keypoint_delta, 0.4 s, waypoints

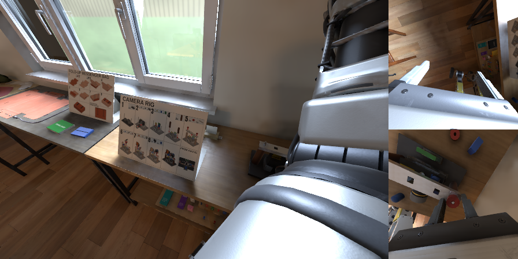R 477 383 275, -1 100 1, 97 1 25, 37. L -442 201 4, -9 99 12, 77 0 64, 110. Base. Head -40 41. Camera 538, 0 66 75, 100 0 0

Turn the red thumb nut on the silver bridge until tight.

R500500500532501462468500538 L500500502502501497500500499 B500500500
